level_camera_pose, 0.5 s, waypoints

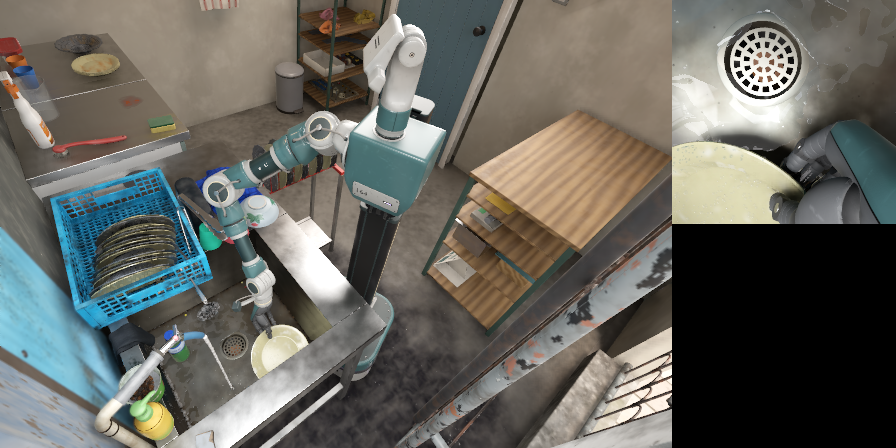R -119 1189 508, 51 62 -59, -56 76 31, 1, tips 16 48 121, 21 65 125, 4 62 124, -13 61 122, -28 63 109. Base. Camera 1251, 7 75 66, 100 -9 0
R470797377551562441444576531001t500500500i500500500m500500500r500500500l500500500 B500500500

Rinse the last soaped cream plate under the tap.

R470793378546565440443574536000t502517492i500489497m501494498r501498499 B500500501
